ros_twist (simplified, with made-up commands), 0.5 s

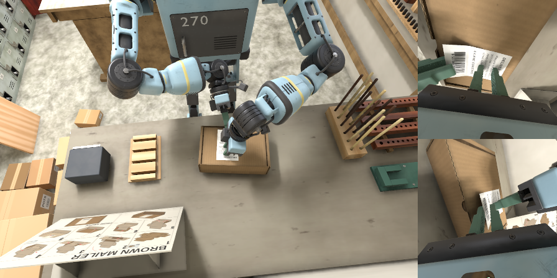R 417 36 100, 85 14 -51, 53 -7 85, 13. L 490 23 91, -2 -26 -97, 99 -12 1, 18. Base. Camera 838 -39 840, -47 0 -89, 8 100 -4

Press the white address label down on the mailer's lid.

right_twist: {linear: {x: -0.049, y: -0.004, z: 0.019}, angular: {x: 0.00, y: 0.00, z: 0.00}}
right_gripper: {position: 0.013}
left_twist: {linear: {x: 0.000, y: 0.000, z: 0.000}, angular: {x: 0.00, y: 0.00, z: 0.00}}
left_gripper: {position: 0.017}
cmd_vel: {linear: {x: 0.000, y: 0.000}, angular: {z: 0.000}}
